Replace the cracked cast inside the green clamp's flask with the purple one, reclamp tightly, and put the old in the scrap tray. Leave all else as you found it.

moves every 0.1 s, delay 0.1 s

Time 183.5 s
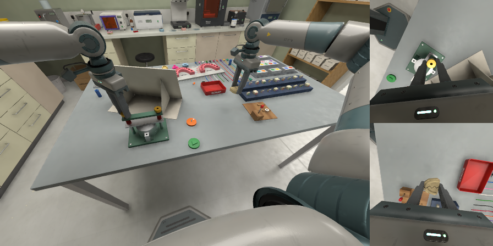C548 R572595394500600500477500597047e625524327 L438589341500600500425500566031e372516287

L499500499500579500500
L499500499500579500500e498515504
L499500499500578500500
L499500499500578500500
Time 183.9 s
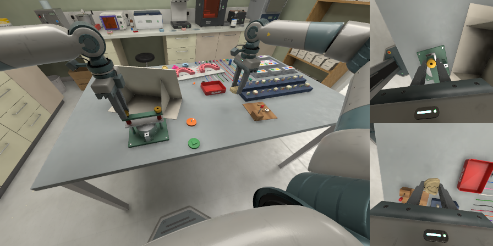C548 R572595394500600500477500597047e625524327 L438589341500600500500500600031e371521288

L499500499500578500500e499514504
L499500499500578500500
L499500499500579500500
L499500499500579500500e500513504
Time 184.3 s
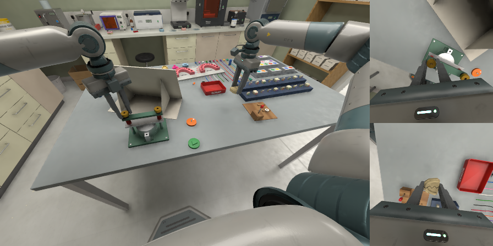C548 R572595394500600500477500597047e625524327 L438589341500600500575500566031e371526289

L499500499500579500500
L499500499500578500500
L499500499500576500500e501512504
L499500499500559500500
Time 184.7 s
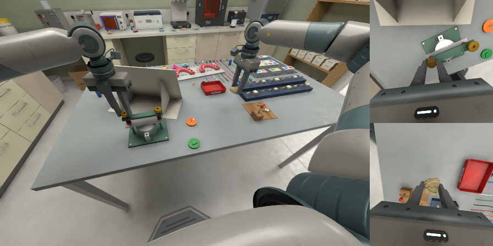C548 R572595394500600500477500597047e625524327 L438589341500600500599500486031e370530290

L499500499501536500500
hold
hold
hold
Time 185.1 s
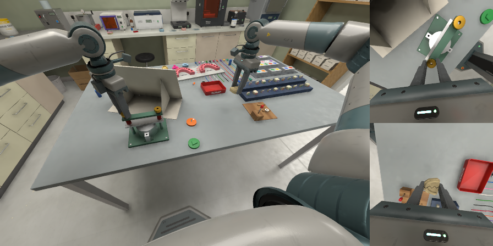C548 R572595394500600500477500597047e625524327 L438589341500600500580500440031e370532290

hold
L499500499500476500510e501496500
L499500499500453500509e502486498
L499499499500433500500
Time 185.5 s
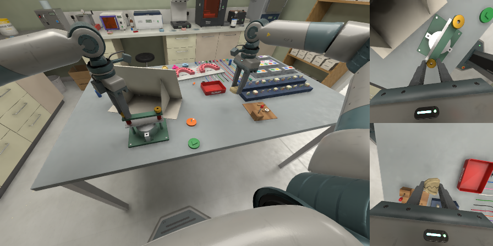C548 R572595394500600500477500597047e625524327 L438589341500600500581500442041e370532290

L500498498500426500500e502483497
L500498498500423500500
L500499498500422500500
L499499499500422500500e503486498
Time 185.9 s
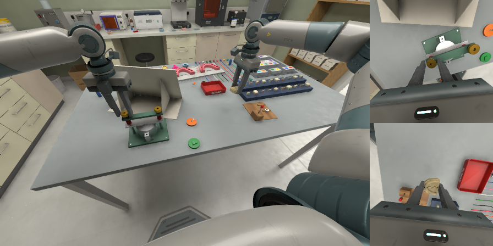C548 R572594394500600500477500597047e625524327 L438589341500600500599500513040e371526289

L499499499500422500500
L499499499500422500500
L500499498500422500500e504485498
L500499498500422500500
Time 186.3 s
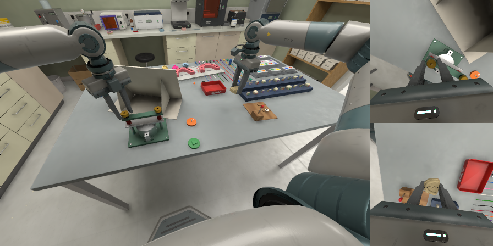C548 R572595394500600500477500597047e625524327 L438589341500600500555500583040e371522288

L499499498500422500500
L499499498500422500500e505485498
L499499499500422500500
L499499499500421500500
